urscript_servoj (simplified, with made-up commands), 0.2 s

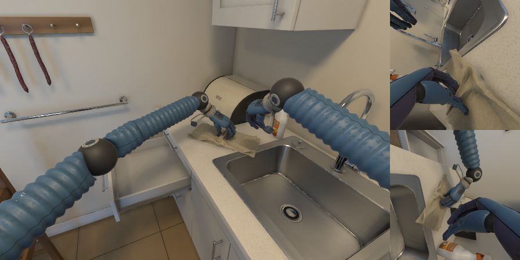R joints 110 39 -86 86 81 -58 -22, 933 -182 1088, 47 -24 -85, 46 89 0, 18, tips 15 25 144, 23 58 142, 6 59 142, -11 59 138. L joints 98 8 -79 33 114 -65 -83, 1068 -6 926, 37 -7 -93, 10 99 -4, 35, tips 12 -17 145, 22 -66 142, 6 -68 142, -11 -64 138. Torso joints 247. Camera 241 -167 1457, 80 31 -51, 36 -93 0
right: servoj([1.9193, 0.6844, -1.4955, 1.5065, 1.4068, -1.0113, -0.3840])
right: rq_move(215)
right: set_thumb([0.015, 0.025, 0.144])
right: set_index([0.023, 0.058, 0.142])
right: set_middle([0.006, 0.059, 0.142])
right: set_ring([-0.011, 0.059, 0.138])
left: servoj([1.7079, 0.1311, -1.3830, 0.5833, 1.9840, -1.1340, -1.4540])
left: rq_move(178)
left: set_thumb([0.012, -0.017, 0.145])
left: set_index([0.022, -0.066, 0.142])
left: set_middle([0.006, -0.068, 0.142])
left: set_ring([-0.011, -0.064, 0.138])
set_torso([0.247])

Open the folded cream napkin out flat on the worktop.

right: servoj([1.9194, 0.6838, -1.4952, 1.5054, 1.4073, -1.0115, -0.3848])
right: set_thumb([0.015, 0.025, 0.145])
left: servoj([1.7034, 0.1270, -1.3828, 0.5834, 1.9817, -1.1298, -1.4513])
left: rq_move(162)
left: set_thumb([0.015, -0.013, 0.145])
left: set_index([0.023, -0.071, 0.143])
left: set_middle([0.006, -0.071, 0.143])
left: set_ring([-0.011, -0.071, 0.138])
